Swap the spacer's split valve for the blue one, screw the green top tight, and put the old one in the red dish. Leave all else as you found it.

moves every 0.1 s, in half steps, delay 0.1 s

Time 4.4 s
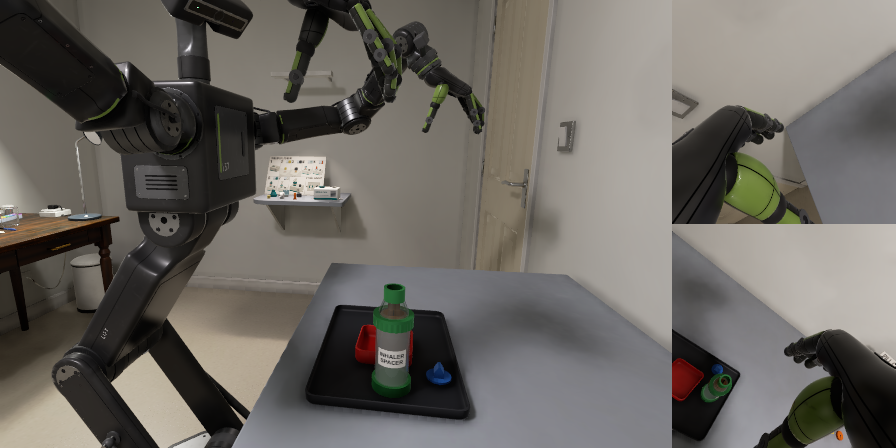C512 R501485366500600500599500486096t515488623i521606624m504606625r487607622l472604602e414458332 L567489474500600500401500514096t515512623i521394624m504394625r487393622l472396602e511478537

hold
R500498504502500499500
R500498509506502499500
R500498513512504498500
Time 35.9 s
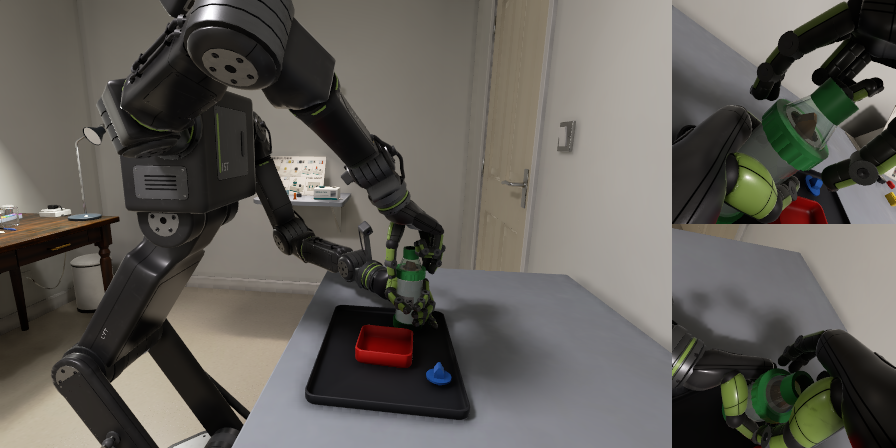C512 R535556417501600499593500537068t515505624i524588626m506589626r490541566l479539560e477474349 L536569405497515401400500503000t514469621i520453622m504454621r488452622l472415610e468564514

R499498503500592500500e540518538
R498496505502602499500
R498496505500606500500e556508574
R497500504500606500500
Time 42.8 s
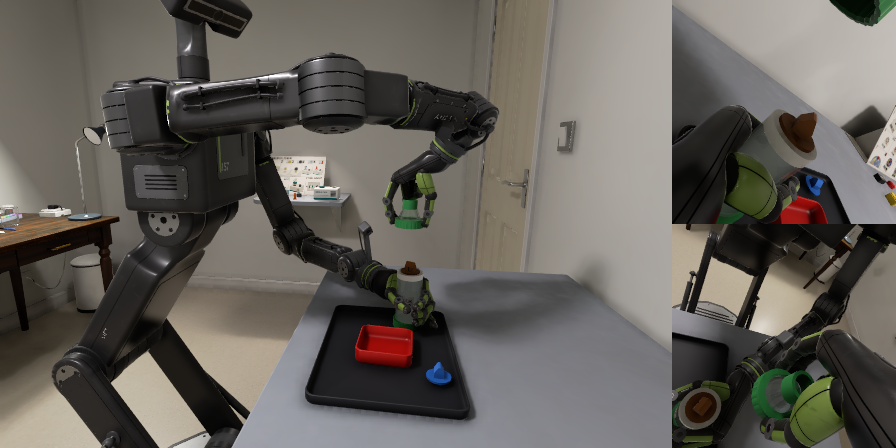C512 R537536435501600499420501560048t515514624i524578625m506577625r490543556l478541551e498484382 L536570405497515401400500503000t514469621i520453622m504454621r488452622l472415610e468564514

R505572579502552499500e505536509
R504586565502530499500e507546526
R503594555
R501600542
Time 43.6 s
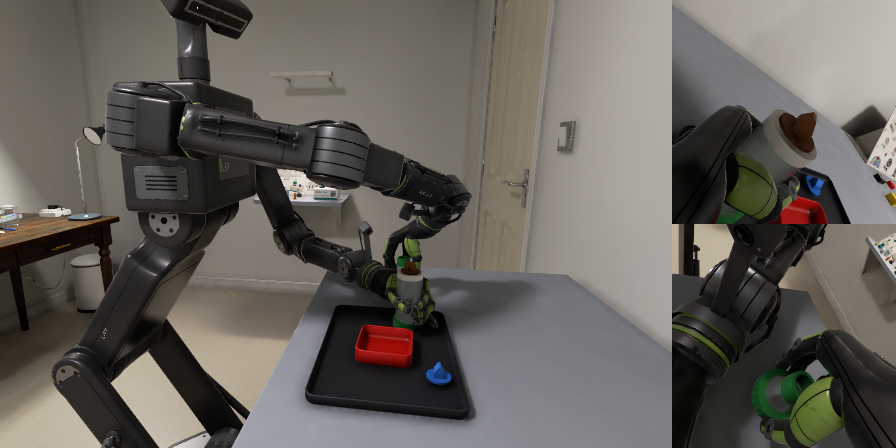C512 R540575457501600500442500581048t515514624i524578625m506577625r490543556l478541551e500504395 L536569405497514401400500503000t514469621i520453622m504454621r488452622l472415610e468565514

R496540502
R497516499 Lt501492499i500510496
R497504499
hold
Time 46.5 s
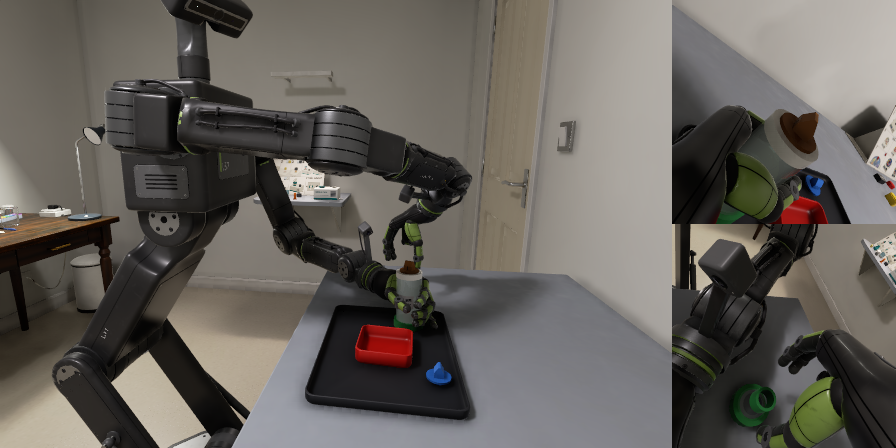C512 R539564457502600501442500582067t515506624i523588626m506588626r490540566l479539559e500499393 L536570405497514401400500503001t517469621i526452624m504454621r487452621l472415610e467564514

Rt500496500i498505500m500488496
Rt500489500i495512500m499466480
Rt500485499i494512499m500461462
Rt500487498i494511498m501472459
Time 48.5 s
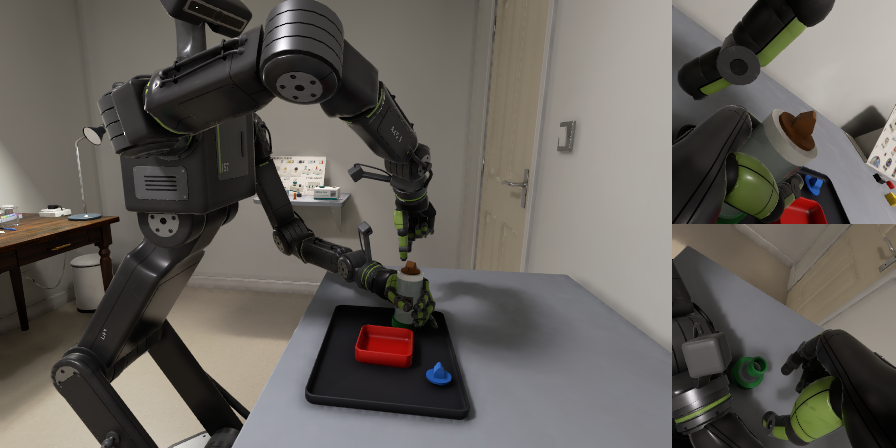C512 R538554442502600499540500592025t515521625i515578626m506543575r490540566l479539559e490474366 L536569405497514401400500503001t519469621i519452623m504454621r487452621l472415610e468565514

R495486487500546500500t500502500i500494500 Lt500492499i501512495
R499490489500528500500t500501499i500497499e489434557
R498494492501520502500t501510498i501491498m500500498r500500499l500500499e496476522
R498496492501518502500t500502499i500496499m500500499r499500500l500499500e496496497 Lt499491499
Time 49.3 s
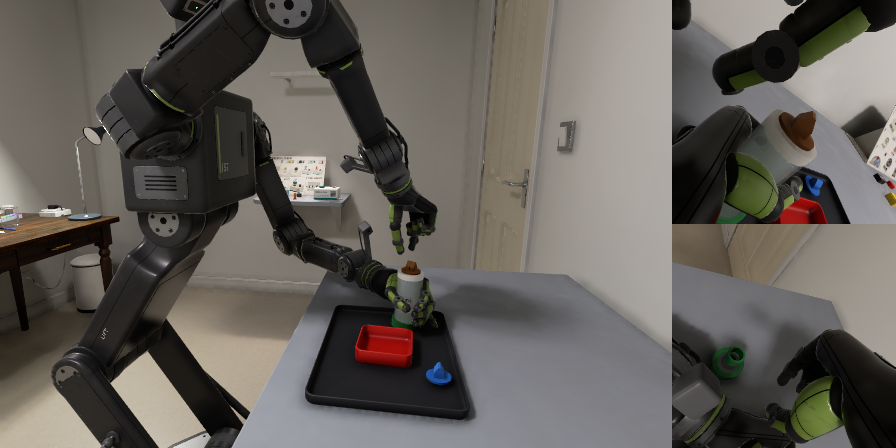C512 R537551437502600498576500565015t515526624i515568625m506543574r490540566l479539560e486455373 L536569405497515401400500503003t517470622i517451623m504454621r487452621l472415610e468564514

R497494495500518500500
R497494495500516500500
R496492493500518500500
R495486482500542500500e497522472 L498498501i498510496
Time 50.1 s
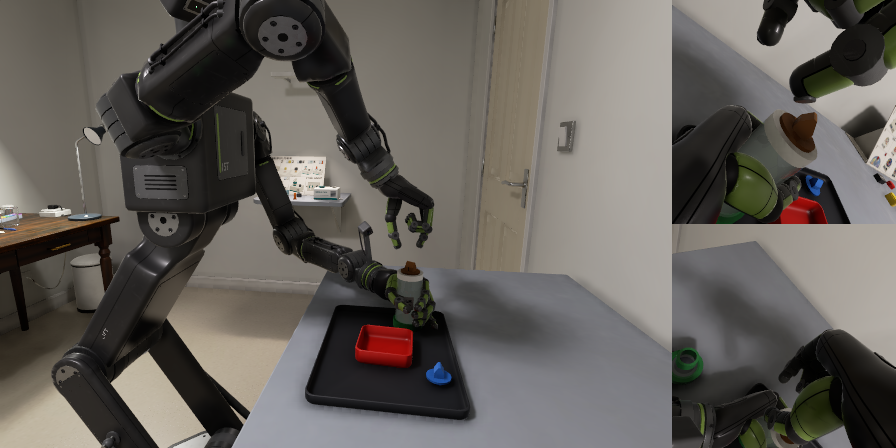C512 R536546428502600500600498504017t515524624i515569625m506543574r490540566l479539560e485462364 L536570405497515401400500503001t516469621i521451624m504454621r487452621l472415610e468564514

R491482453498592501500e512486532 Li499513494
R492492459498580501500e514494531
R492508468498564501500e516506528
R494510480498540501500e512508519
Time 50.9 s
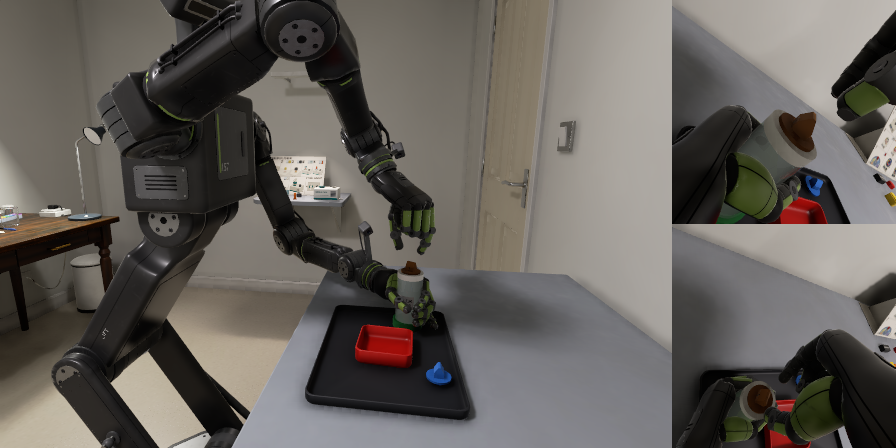C512 R535544417502600499575498434017t515524624i515569625m506543574r490540566l479539560e488461372 L536569405497514401400501503001t515469621i518452623m504454621r487452621l472415610e468564514

hold
R498506501
R502524499499500503500
R504538498
R502538499
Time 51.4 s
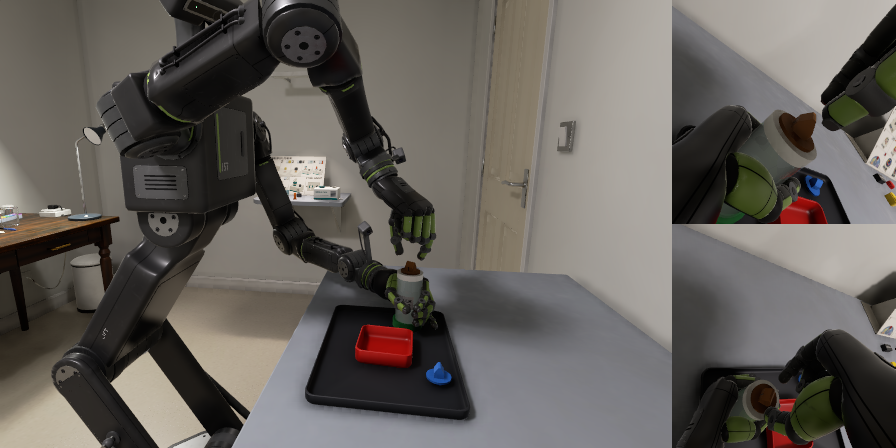C512 R535548417500600499576499434017t515524624i515569625m506543574r490540566l479539560e489462372 L536569405497514401400500503002t514470621i518452623m504454621r487452621l472415610e468564514

R497530499
hold
R498500501
hold
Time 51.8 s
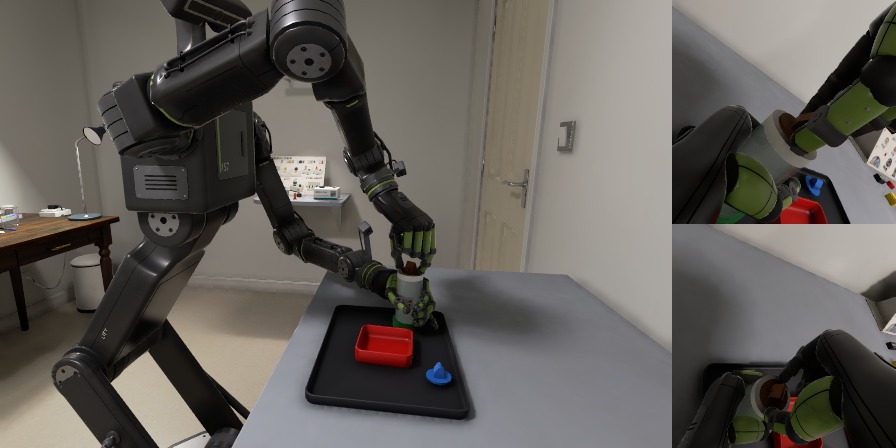C512 R535554417500600499576499434017t515524624i515569625m506543574r490540566l479539560e491467373 L536569405497515401400500503002t514470621i518452623m504454621r487452621l472415610e468564514

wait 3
Lt499491498
hold
R499498503
hold
hold
Rt500504500i500496500
Rt500505500i500495500
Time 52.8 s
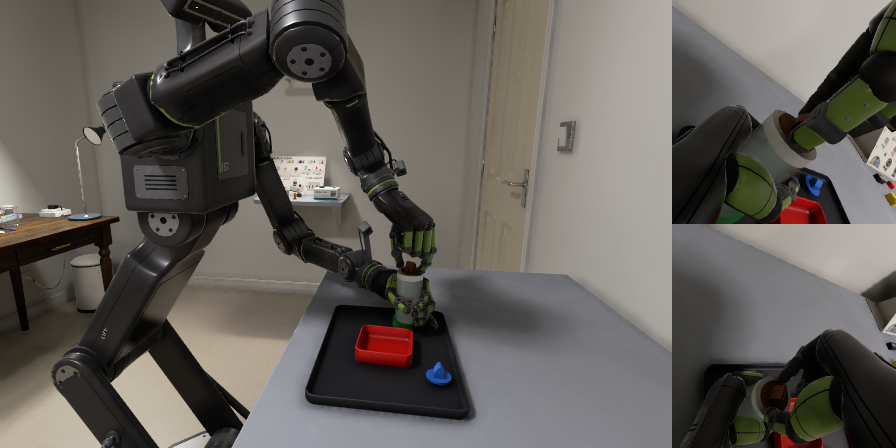C512 R536553417500600499576499434017t515524624i515569625m506543574r490540566l479539560e491467373 L536569405497514401400500503001t514469621i518452623m504454621r487452621l472415610e468564514

Rt500505500i500495500
Rt500505500i500495500
Rt500504500i500495500
Rt500504500i500494500
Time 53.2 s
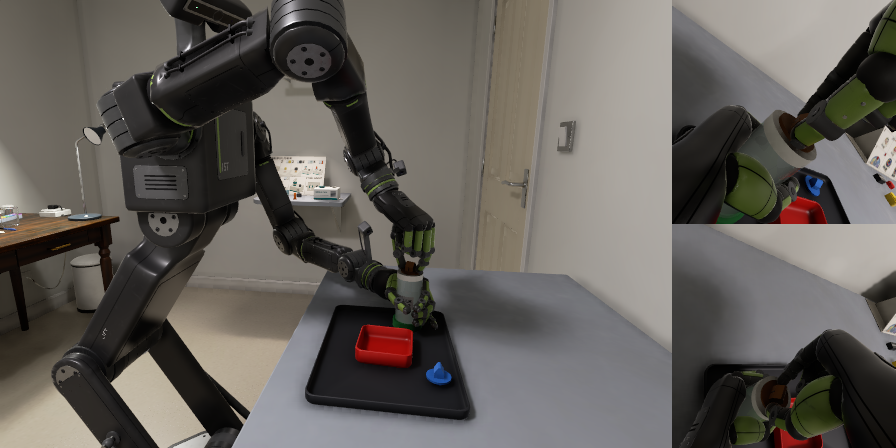C512 R536553417500600499576499435008t515530624i515563626m506543574r490540566l479539560e491466373 L536569405497514401400500503001t513469621i518452623m504454621r487452621l472415610e468564514

Rt501502499i501496499
Rt501507498i501492497m500500498r500500498l500500498
Rt501513496i502487495m500500497r500500497
Rt501515496i502485495m500500497r500500497l500500497
R498498501m500500497r500500497
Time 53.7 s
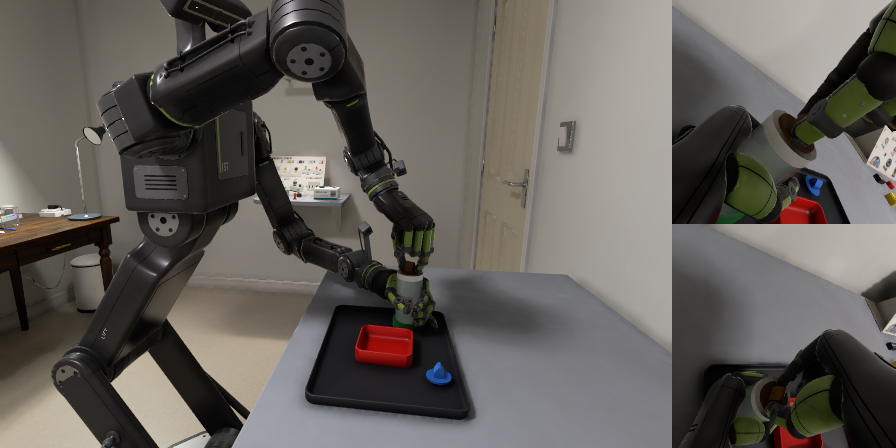C512 R536553417500600499576499434008t515530625i515562626m506544572r490540564l479539558e491466373 L536569405497514401400500503001t513469621i518452623m504454621r487452621l472415610e468564514

R497480499m500500497r500500497l501500497
R495460496500502500500m500500497r500500497
R479456473500514500500m500500497r500500497l501501498e479470481
R460464444500528500500m500500497r500500497l500500498e470474464
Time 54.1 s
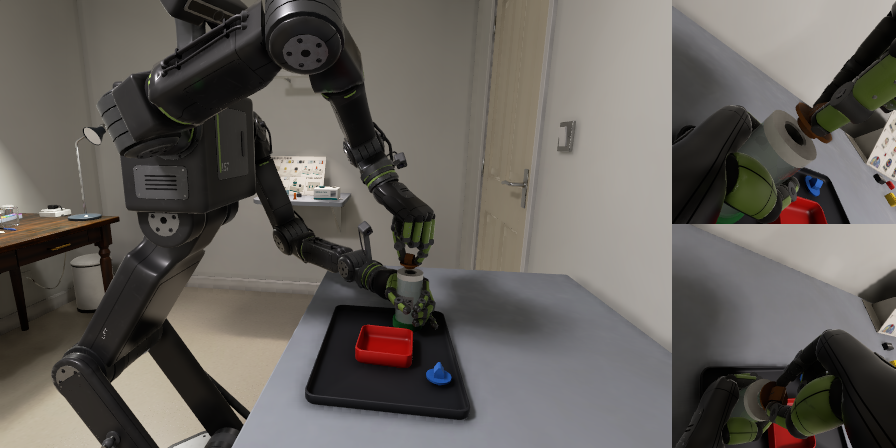C512 R535548416500600499574499433008t515530625i515562626m507544569r490540561l479539555e490464372 L536569405497514401400500503001t513469621i518452623m504454621r487452621l472415610e468564514

R451496426500536500500e473494456
R449532423500542500500t502515495m500500497r500501498l500500498e484524456
R458562436498544501500e502560465
R468584456498542501500e514590475
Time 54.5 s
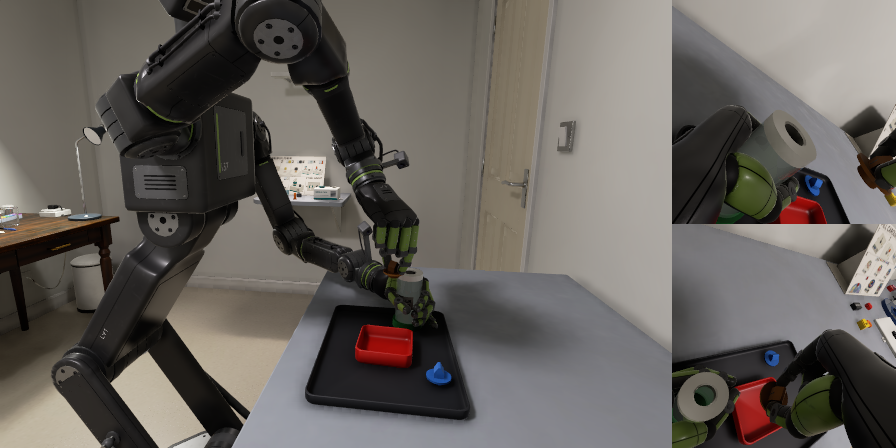C512 R525550400501600500552499415008t515530625i515562626m507544565r490541558l479540552e484463363 L536569405497514401400500503001t513469621i518452623m504454621r487452621l472415610e468564514

R480586474498534501500m500501498r499501499l500501499e518588491
R490572489498526501500e518566504 Lt499492499
R496542497499514498500
R498514501r500501499l500501499
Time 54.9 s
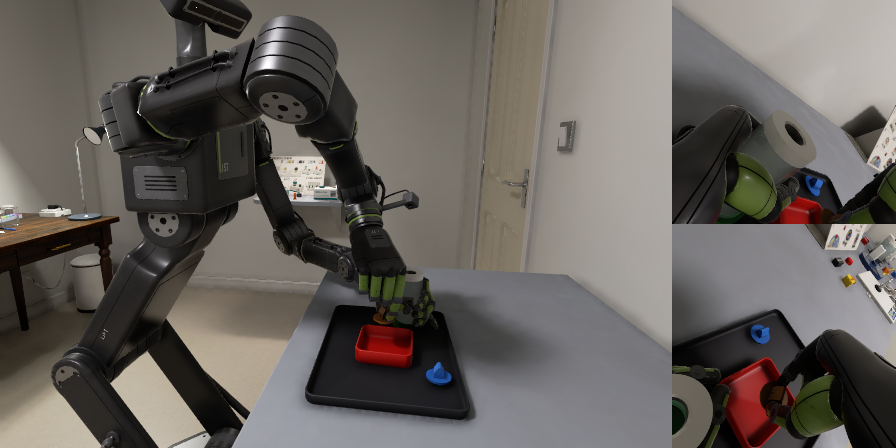C512 R521568395500600499531499405008t515530624i515562626m507545563r490542557l478541551e488480360 L536569405497515401400500503001t513469621i518452623m504454621r487452621l472415610e468564514

R498500501500500500500
hold
R499498503
R501514497e500518496
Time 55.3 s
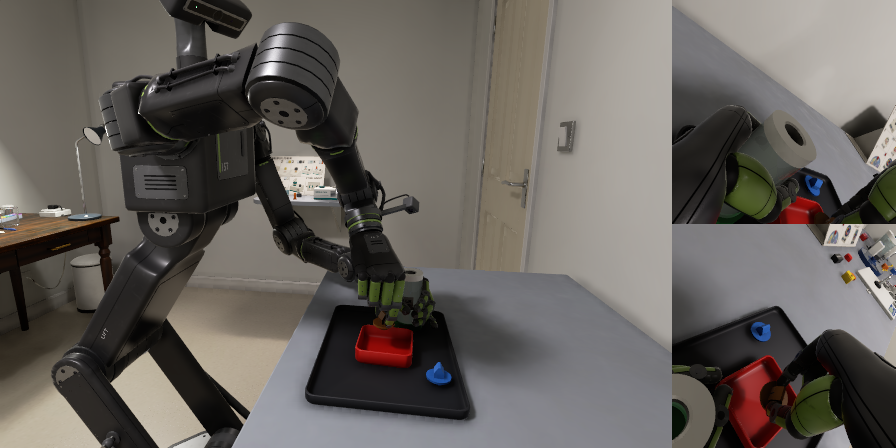C512 R521569395500600499530499405008t515530624i515562626m507545563r490542556l478542551e488482360 L536569405497514401400500503002t513470621i518452623m504454621r487452621l472415610e468564514

R503534492500502500500e499544494
R501542493e500542496
R497538499
R499522503
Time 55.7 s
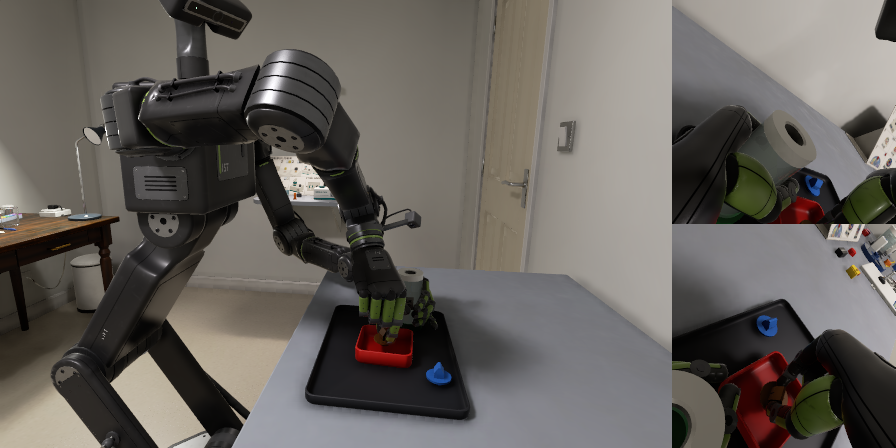C512 R522576393500600499530499404008t515530624i515562626m507545563r490542556l478542551e488488359 L536569405497515401400500503002t512470621i518452623m504454621r487452621l472415610e468565514

hold
R498498501499500498500
hold
Rr500501500
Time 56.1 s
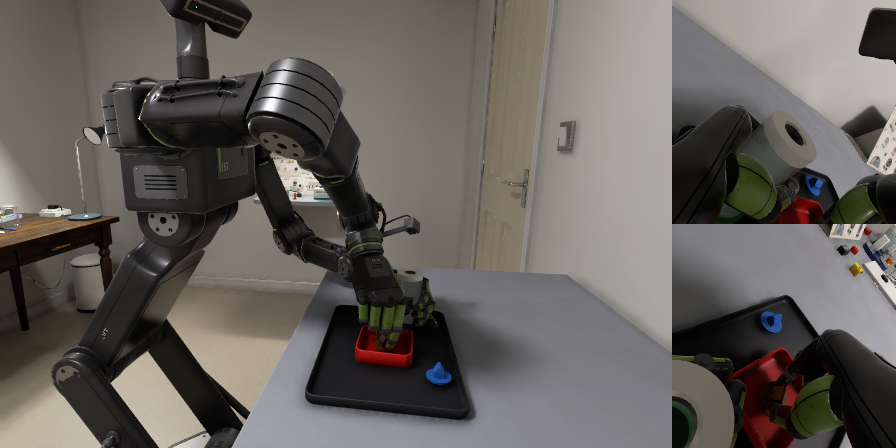C512 R522578394501600499530499404008t515530624i515562626m507545563r490542556l478542551e488490360 L536569405497515401400500503002t513470621i518452623m504454621r487452621l472415610e468564514

Rt501511497i502489496m500500502r500500501l500500501
Rt501503499i501498499m500500504r500500504l501498505
R501498502500502500500t500496500i500506500m500500507r500498508l501497506
R501496502t500494500i500507500m499499509r500499505l501498506
R498482501500500500500t500493500i499507500
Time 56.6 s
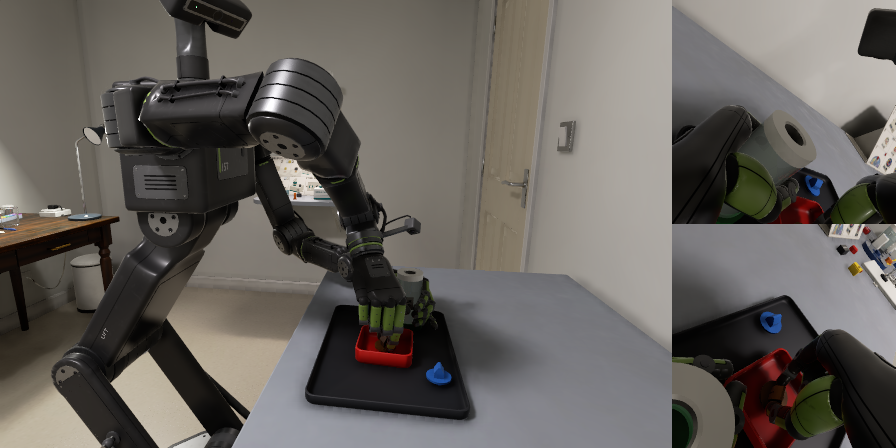C512 R522578394501600499529499404011t515529624i516565625m507544568r490541562l479539556e489491360 L536569405497515401400500503002t513470621i518452623m504454621r487452621l472415610e468564514

R498466501t500496500i499503500m500499504r500500502l500500503
R504454495500504500500t500499500
R511452487500514500500r500500502
R530462466500530500500r500499501
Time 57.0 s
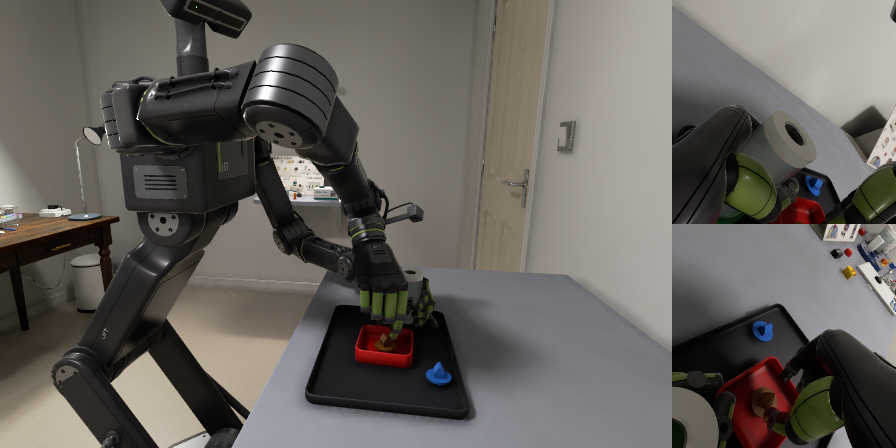C512 R523571393501600499526499404018t515524624i515570626m506543574r490541565l479539559e487487358 L536569405497515401400500503002t512470621i518452623m504454621r487452621l472415610e468564514

R548478448500544500500r500499501
R556494438500550500500e506506508
R554506438500548500500
R541512454500536500500
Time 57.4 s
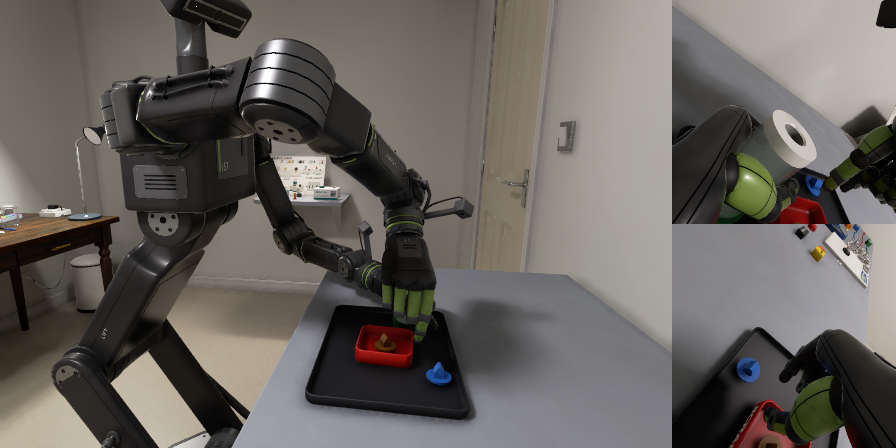C512 R535568379500600499489499401018t515524624i515570626m507543574r490540566l479539560e487487358 L536569405497515401400500503002t513470621i518452623m504454621r487452621l472415610e468564514

R526516471500524500500
R513510486499512498500
R503502496499504498500
hold
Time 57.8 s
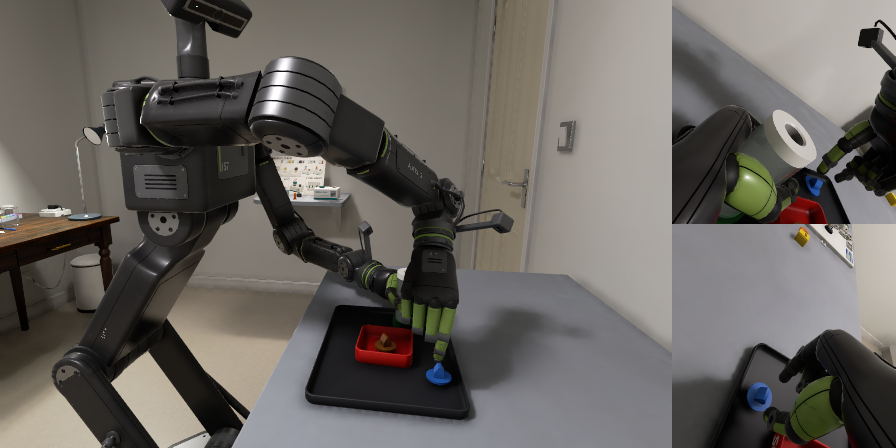C512 R539570375500600499478499402017t515524624i515570626m507543574r490540566l479539560e489490360 L536569405497515401400500503002t513470621i518452623m504454621r487452621l472415610e468564514

hold
R501518497498498501500
R502538495
R498542496
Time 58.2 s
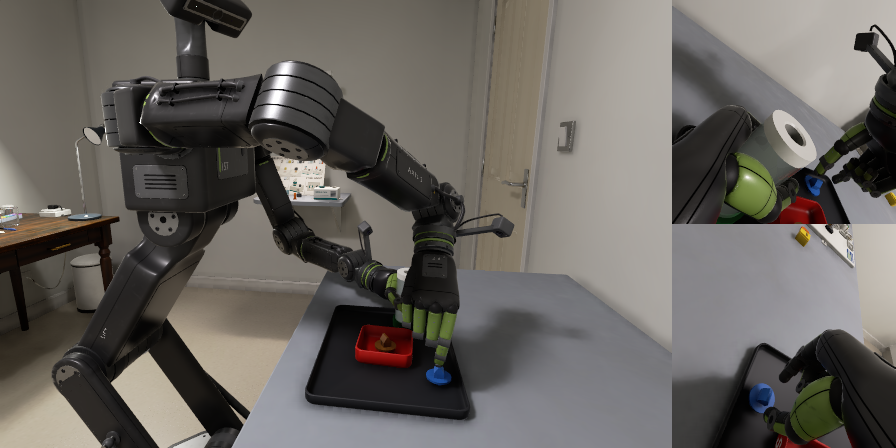C512 R539575374500600499479499402017t515524624i515570626m507543574r490540566l479539560e489493361 L536569405497515401400500503002t513470621i518452623m504454621r487452621l472415610e468564514

R497530499
R498516501
hold
hold
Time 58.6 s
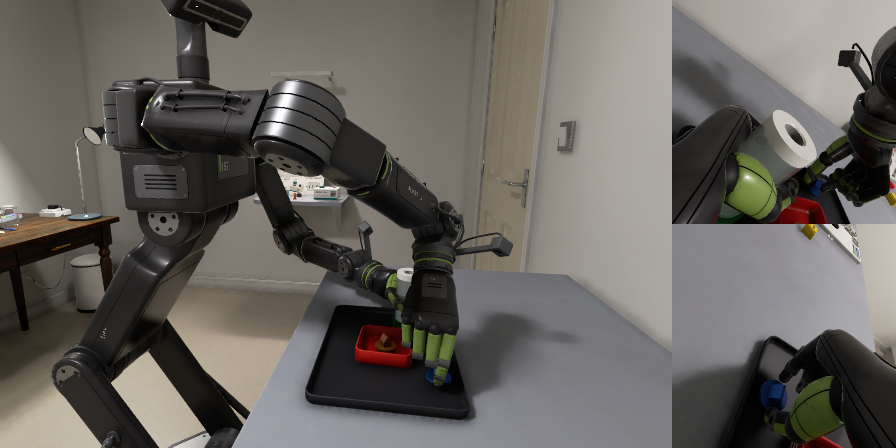C512 R539579374500600499479499402017t515524624i515570626m507543574r490540566l479539560e489495361 L536569405497515401400500503002t512470621i518452623m504454621r487452621l472415610e468564514

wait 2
Rt500505500i500494500
hold
Rt500505500i501494500
Rt500505500i501493500
Rt500504500i501493500
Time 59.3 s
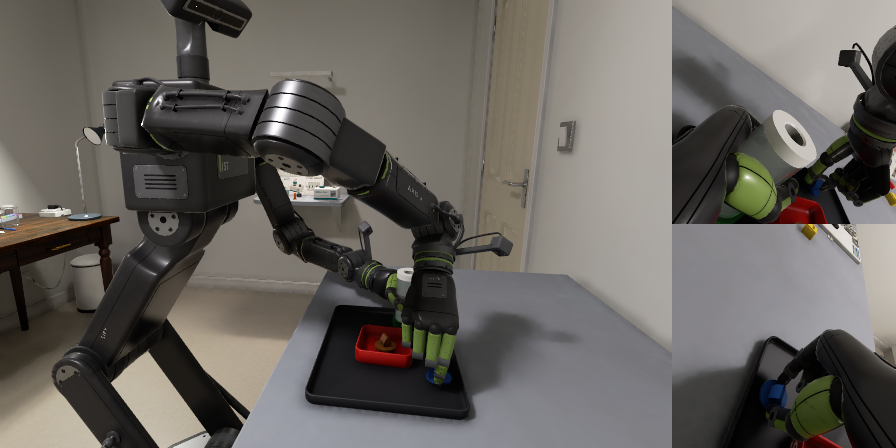C512 R539579374500600499479499402010t515529624i515564626m507543574r490540566l479539560e489495361 L536569405497515401400500503002t512470621i518452623m504454621r487452621l472415610e468564514

Rt500499500i501493500
Rt500503499i500495498
Rt501509498i501491497m500500499r500500499l500500499
Rt501515496i502487495m500500497r500500497l501500497
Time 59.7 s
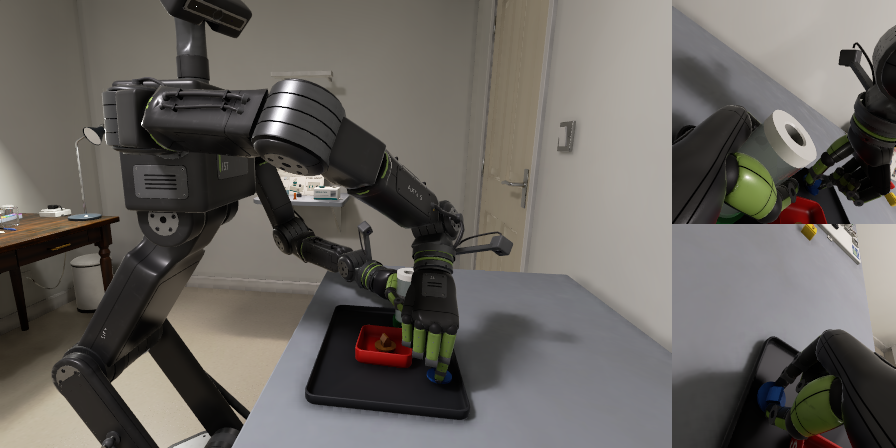C512 R539579374500600499479499402008t515528625i516559626m507543574r490540566l479539560e489495361 L536569405497514401400500503002t512470621i518452623m504454621r487452621l472415610e468564514

Rt502517495i503485494
R499488503m500500497r500500497l501501497
R498466505500498500500m500500497r500500497l501501497e498476496 Le502502499
R498444522500492500500m500500497e501464497
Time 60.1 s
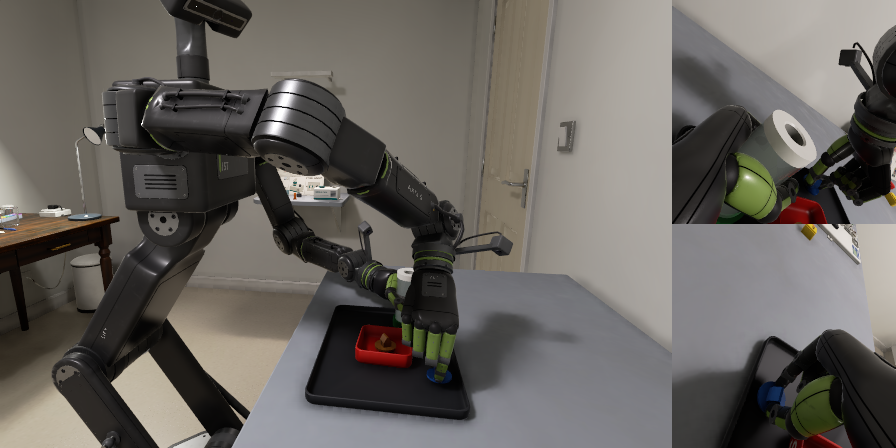C512 R539578374500600499479499402008t515529625i516560626m507543571r490540563l479539557e489495361 L536569405497515401400500503002t513470621i518452623m504454621r487452621l472415610e468564514

R495428547500484500500m500500497r500500497l500500498e503456505
R494424571500478500500
R492428585500474500500m500500497r500501497l500500498
R493430591500472500500 Lt501490498i501511496
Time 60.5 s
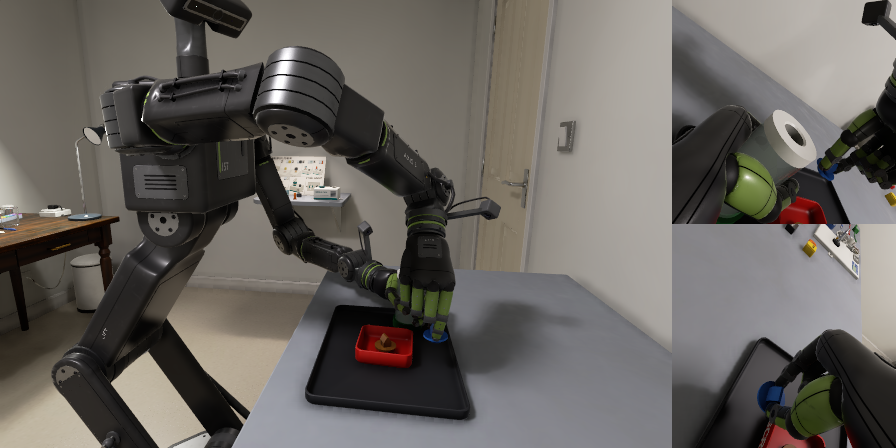C512 R538565383500600499489499401008t515529625i516560626m507544567r490540559l479540554e490486362 L536569405497515401400500503002t512470621i518452623m504454621r487452621l472415610e468564514

R493436591500470500500m500500497l500501498
R491442595500472500500e518464547
R490448598500474500500m500501498r499501499l500501499e519466553 Lt500491498i502514494
R491468583500478500500e517480550
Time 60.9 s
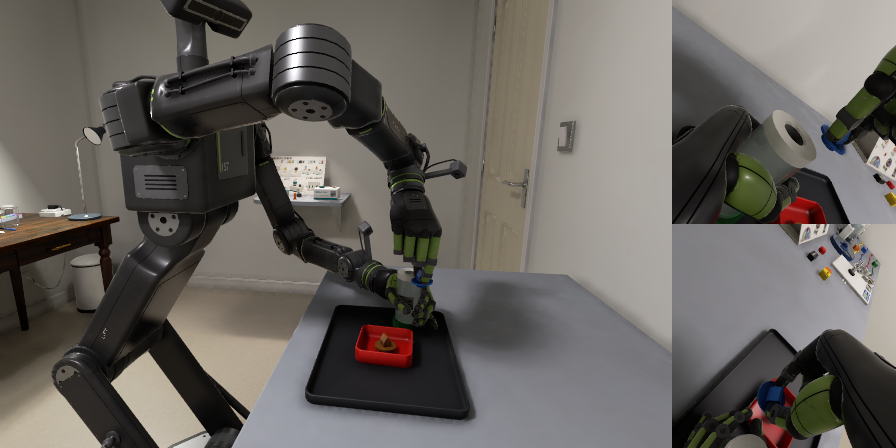C512 R536549406501600499513498401008t515529625i516560626m507544564r490541557l479541552e494476373 L536569405497514401400500503002t513469621i517450624m504454621r487452621l472415610e468564514

R494498555500486500500e514502536
R497514529501494502500r500502499l500501499 Lt501492499i495509496
R498510510 Lt501490499r501501500
hold
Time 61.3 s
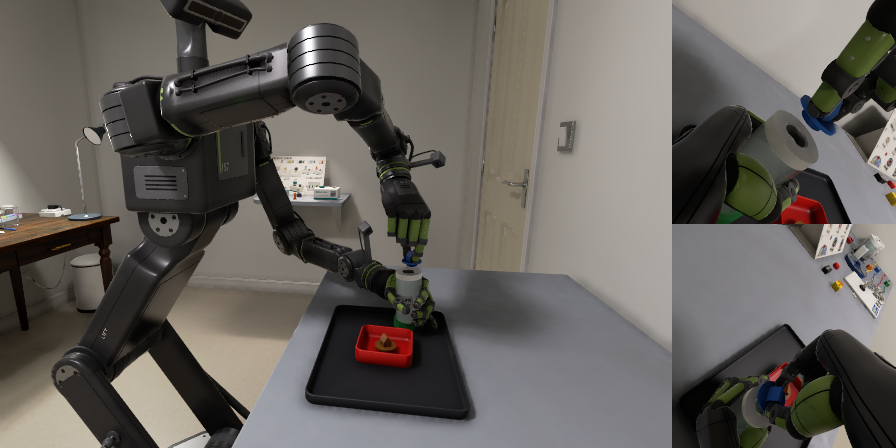C512 R536549416500600498522498403008t515529625i516560626m507545563r490543556l478542551e496477379 L536570405497515401400500503002t513469621i523451624m504454621r487452621l472415610e468564514

Lt501492499i498512495r500500501
hold
R497500499501500502500
R496504497501500506500 Li503514494
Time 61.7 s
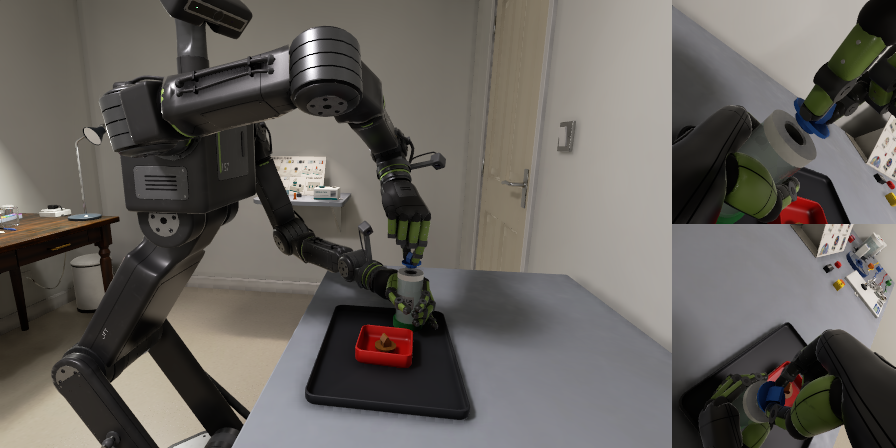C512 R536549416500600499522499403008t515529625i516560626m507545563r490543556l478542550e496477378 L536569405497515401400500503002t514469621i517450624m504454621r487452622l472415610e468564514

R499508498501500506500
R498510501
R498510501
R497508499
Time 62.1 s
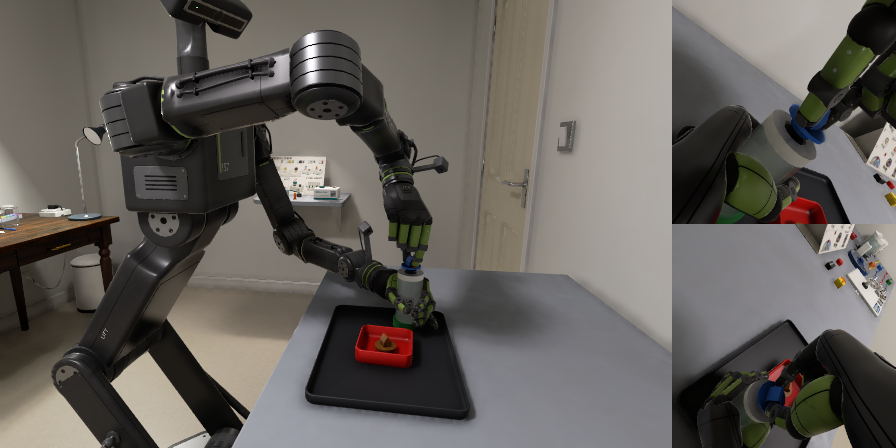C512 R535551416497600499522500403008t515529625i516560626m507545563r490543556l478542550e496479378 L536569405497514401400501503002t514469621i517451623m504454621r487452622l472415610e468564514

R497506499
R498506501
R498506501
Lt500491498
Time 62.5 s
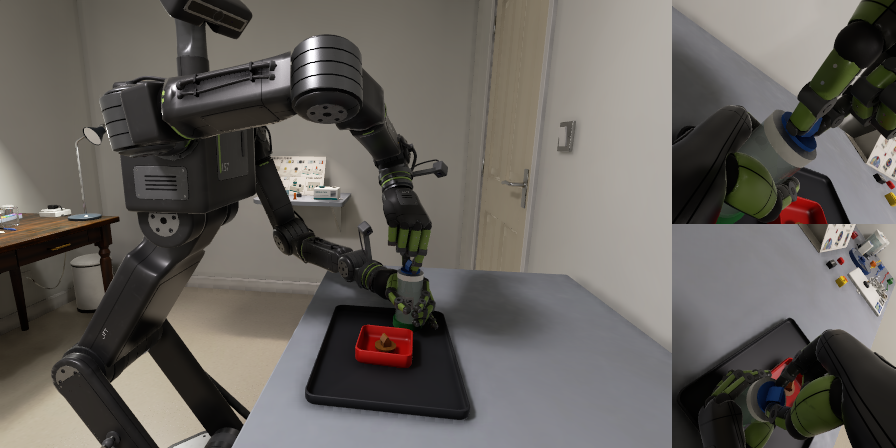C512 R535553416497600499523500403008t515529625i516560626m507545563r490543556l478542550e497480378 L536569405497515401400501503002t514469621i517451623m504454621r487452622l472415610e468564514

hold
hold
Rt501514496i501487496r500499501l500500501
R498500501500502500500t501507498i500496498m500500502r500498503l501498502
Rt500499499i499506499m500499508r500499505l501497505
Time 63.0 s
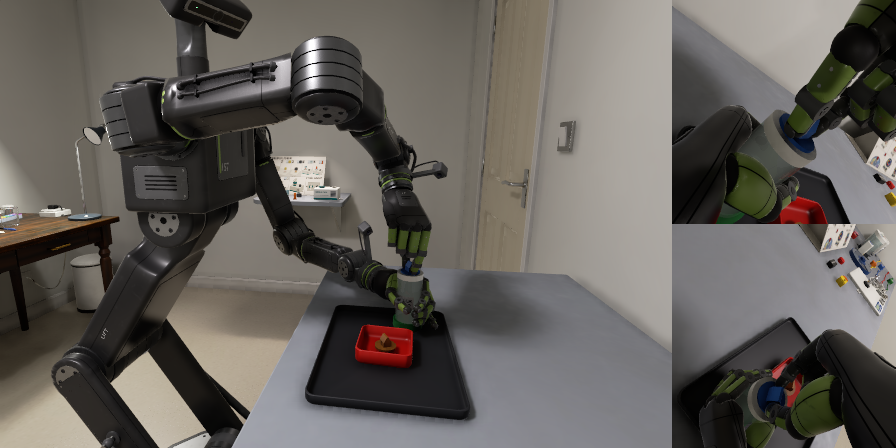C512 R535553416497600499522500403008t514529625i516560626m507545563r490543556l478542551e497480379 L536569405497514401400501503001t513469621i517451623m504454621r487452622l472415610e468564514

R498496501t500495500i499509500m500499506r500498506l501498508
R497478499t500494500i499510500r500499504
R497460499500498500500i500505500m499500502 Lt499492499
R498452501t500499500i500501500r500500502e493456504
